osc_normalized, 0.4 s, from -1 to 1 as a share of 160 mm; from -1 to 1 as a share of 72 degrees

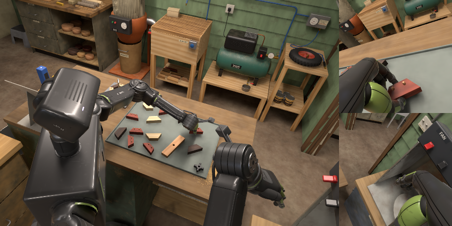R 491 -199 429, 0 0 -100, 100 0 0, 96, tips 15 -12 123, 21 106 124, 4 106 125, -13 107 122, -28 104 102. L 560 404 40, 24 5 -97, -16 -98 -9, 13, tips 15 -27 124, 16 -66 125, 7 -44 63, -10 -41 57, -22 -41 51. Base. Camera 185 -458 991, 18 72 -67, 98 -19 7

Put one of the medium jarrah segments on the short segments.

[0.001, -0.004, -0.001, 0.000, 0.000, 0.000, -1.00, 0.000, 0.000, 0.000, 0.000, 0.000, 0.000, 0.000, 0.000, 0.000, 0.000, 0.000, 0.000, 0.000, 0.000, 0.000, -0.164, 0.309, 0.306, 0.040, -0.111, 0.000, 0.99, 0.000, 0.000, 0.000, 0.000, 0.000, 0.000, 0.000, -0.006, -0.004, -0.006, -0.005, -0.004, -0.002, -0.006, -0.004, 0.000, 0.000, 0.000]
